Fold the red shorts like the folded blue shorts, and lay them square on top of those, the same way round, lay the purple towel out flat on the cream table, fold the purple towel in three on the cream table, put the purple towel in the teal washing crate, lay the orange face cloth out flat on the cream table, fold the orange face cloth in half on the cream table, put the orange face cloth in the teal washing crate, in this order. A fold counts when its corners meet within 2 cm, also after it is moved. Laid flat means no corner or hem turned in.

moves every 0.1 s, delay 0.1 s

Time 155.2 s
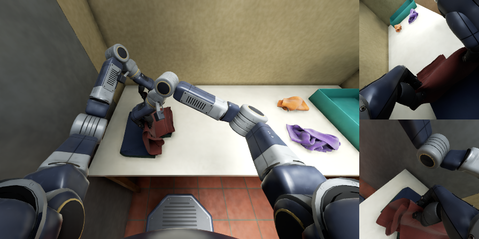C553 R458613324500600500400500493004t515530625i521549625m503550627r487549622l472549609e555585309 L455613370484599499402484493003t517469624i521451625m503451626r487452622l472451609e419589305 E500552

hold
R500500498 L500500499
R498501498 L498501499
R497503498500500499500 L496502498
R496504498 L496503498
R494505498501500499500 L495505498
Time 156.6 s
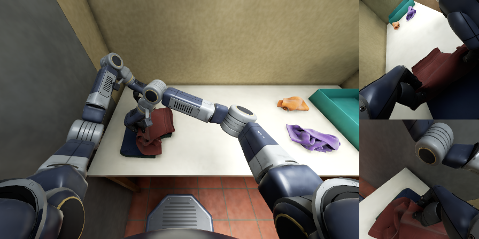C553 R449622323504600500400504493004t515530625i521549625m503550627r487549622l472549609e545586309 L445622369484599500402484493003t517469624i521451625m503451626r487452622l472451609e415594301 E500552

R490508498500500499500 L490509498
R490509498500500499500 L490508498
R490509498 L491508498
R491509498500500499500 L491508498
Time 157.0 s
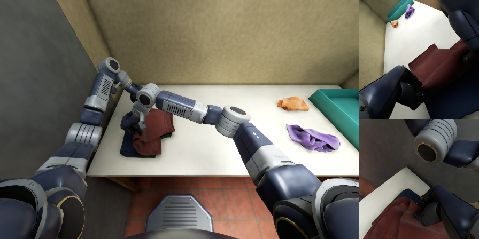C553 R444627323506600500400506493004t515530625i521549625m503550627r487549622l472549609e540586308 L441626369484599499402484493003t517469624i521451625m503451626r487452622l472451609e413596300 E500552

R491508498 L491508498
R492507498501500499500 L492507498e495498499
R493506498 L493506498
R494505498 L494505499
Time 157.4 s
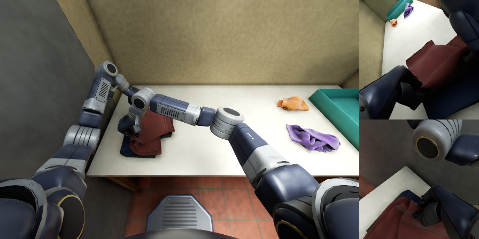C553 R439631323508600501401508493004t515530625i521549625m503550627r487549622l472549609e535587308 L436631369484599499402484493003t517469624i521451625m503451626r487452622l472451609e411596298 E500552

R496505498 L495504499
R497503499 L497502499
R498502499 L498502498
hold
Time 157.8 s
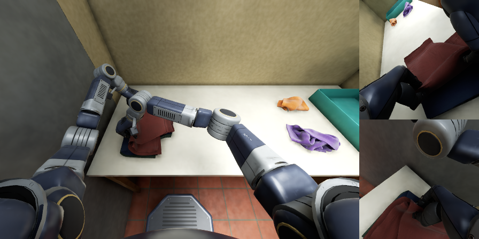C553 R437633323508600501401508493004t515530625i521549625m503550627r487549622l472549609e533587307 L434632369484599499402484493003t517469624i521451625m503451626r487452622l472451609e411597298 E500552

R501499499500500499500
R501499499
hold
hold
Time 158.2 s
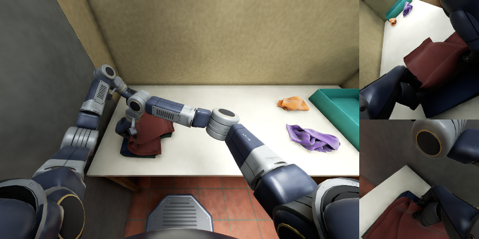C553 R437633322509600500401509493004t515530625i521549625m503550627r487549622l472549609e533587307 L434633369484599499402484493003t517469624i521451625m503451626r487452622l472451609e411597298 E500552

R500499499 L500498499
R499499498 L499498499
R498499498 L497499498
R497499498501500499500 L496499498
R495499498 L496500498
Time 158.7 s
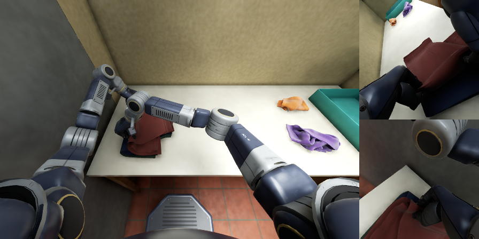C553 R436633322509600500401509493004t515530625i521549625m503550627r487549622l472549609e531586307 L433633368484599499402484493003t517469624i521451625m503451626r487452622l472451609e410597297 E500552

R495500498500500499500 L495500498
R495500498500500498500 L495500498
R495500498500500498500 L495500498
R495501498500500498500 L495500498
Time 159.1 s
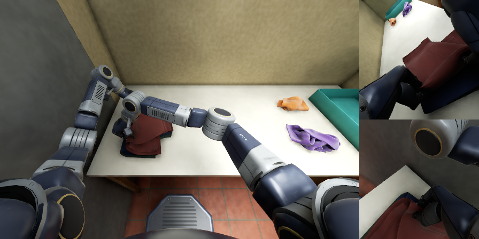C553 R433633322511599501401512493004t515530625i521549625m503549627r487548622l472549609e527585306 L431633368484599499402484493003t517469624i521451625m503451626r487452622l472451609e409597297 E500552

R496502498 L496501498
R497502498501501498500 L497502499
R497503498 L497503499
R496505499500500498500 L497504499
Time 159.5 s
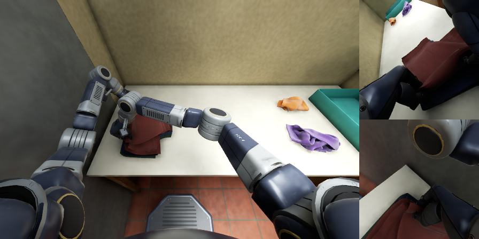C553 R431634321515599501401515494004t515530625i521549625m503549627r487548622l472549609e524584305 L428634368484599499402484493003t517469624i521451625m503451626r487452622l472451609e409597296 E500552

R497506499 L497505498
R497506498501500498500 L497506498
R498507499501500498500 L498507499
R499507499 L499507499
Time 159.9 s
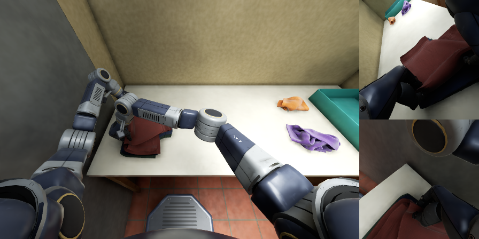C553 R430637322518598501402518493004t515530625i521549625m503549627r487548622l472549609e520584304 L427637368484599500402484493003t517469624i521451625m503451626r487452622l472451609e409598296 E500552

R500507499500500499500 L500506499
R500506499 L500505499
R500504499500500499500 L500504499
R501503499 L501503499
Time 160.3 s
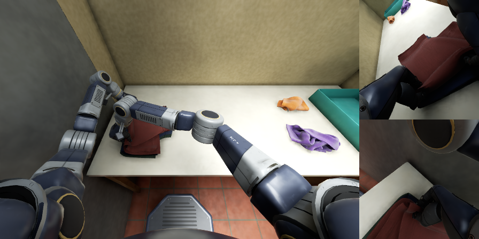C553 R429640322519598501402519493004t515530625i521549625m503549627r487548622l472549609e519585303 L426640368484599500402484493003t517469624i521451625m503451626r487452622l472451609e409599295 E500552

R501502499 L501502499
hold
hold
hold
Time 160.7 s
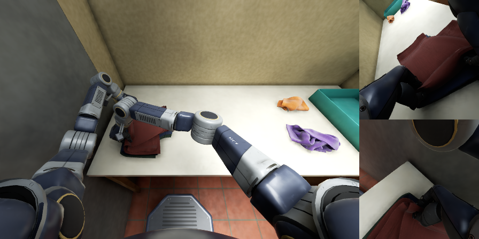C553 R429641322519598501402519493004t515530625i521549625m503549627r487548622l472549609e518585303 L426641368484599499402484493003t517469624i521451625m503451626r487452622l472451609e409599295 E500552

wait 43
R501500499500500499500t505544480i497478489m502487493l500501500 Lt503460481m502512493
Rt504533487i498488495m501496496r499505500l498506501 Lt501471488i499512494m501504496r499494501l499494501
Rt501509497i500510501m500512500r500514501l498515501 Lt499494498i500491501m500485501r500486501l498484501
Rt500490500i500521501m500519500r499523500l498524500 Lt498511500i499479500m500477499r500479500l499477500
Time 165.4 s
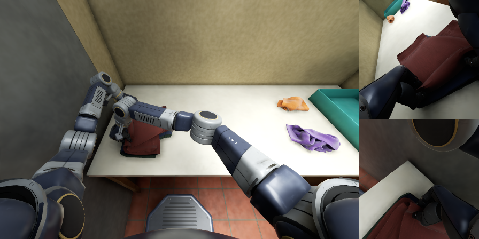C553 R429641322520598501402520493006t515532625i520553626m503554626r487554623l471555610e518585303 L426641368484599500402484493005t518467624i523448626m503447626r487447622l471445610e409599295 E500552

Rt500485500i501522499m501521499r500517499l501519500 Lt497515500i498476500m501478500r500477500l501479499
Rt500483500i501519497m501516498r501508498l501511499 Lt497517501i498480498m501486499r500486499l501488499
Rt500493500i500508499m500508499r501506499l502506499 L501499498i500492499m501495500l501494499
Rt500499500i500501500m500502500 Lt500501500i500499500
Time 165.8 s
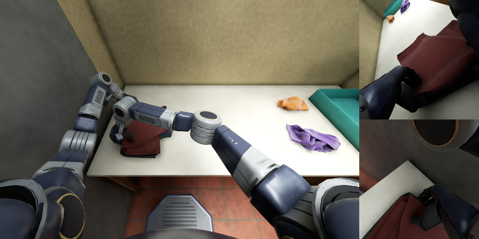C553 R429642322520598501402520493043t515518625i521576625m504575625r487571621l472574610e518585303 L426641368484599500402484493044t514483624i521424625m504426625r487426622l472425609e409599295 E500552

Rm500499500
Lt501497500i500502500
hold
Li500501500
R502498498 L501498499
hold
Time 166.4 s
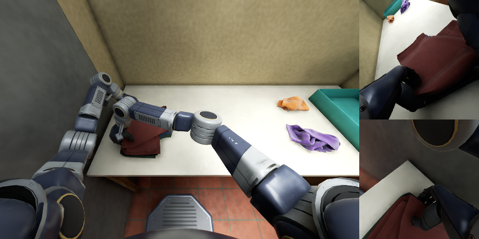C553 R429641322520598501402520493041t515519625i521574625m504574625r487574621l473576609e518585303 L426641368484599499402484493040t515481624i521426625m504426626r487426622l472424609e409599295 E500552

R501498499
hold
L501498499
hold
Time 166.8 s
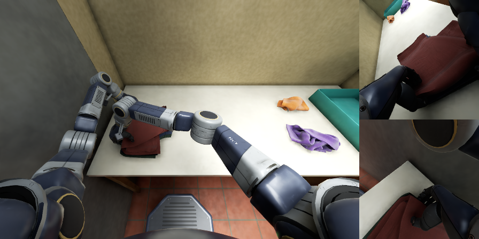C553 R429641321520598501402520493041t515519625i521574625m504574625r487574621l473576609e518585303 L426641368484599499402484493040t515481624i521426625m504426626r487426622l472424609e409599295 E500552

hold
hold
R501498499
hold
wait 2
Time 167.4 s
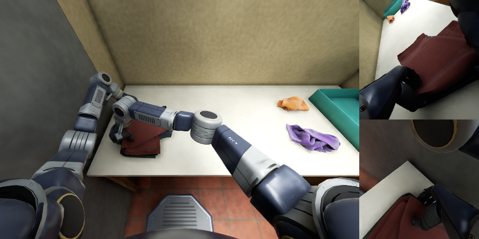C553 R429641322520598501402520493041t515519625i521574625m504574625r487574621l473576609e518585303 L426641368484599499402484493040t515481625i521426625m504426626r487426622l472424609e409599295 E500552

R502496499500500501500e503497502 L501496498
R502492499500500502500e505497503 L501492498
R502488499500500504500e507498504 L501489499
R502485499500500505500 L501487499
